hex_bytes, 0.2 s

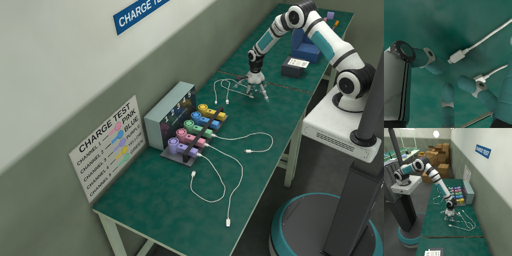R 272 1180 1646, 0 100 0, 67 0 75, 26, tips 0 -21 133, 113 -37 129, 12 18 133, -12 17 132, -113 -36 129. Base. Camera 1218, -5 65 76, 100 7 0

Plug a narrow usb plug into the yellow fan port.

85E809873800800800D67800800800800800800800800800800800800800800800800800800
